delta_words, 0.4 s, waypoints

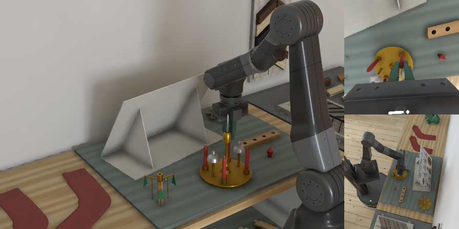R 179 866 1607, 0 100 0, 89 0 45, 12. Camera 1806, 0 44 90, 100 1 0

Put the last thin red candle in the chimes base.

R down 10 away 1 tipaway 0 close 12
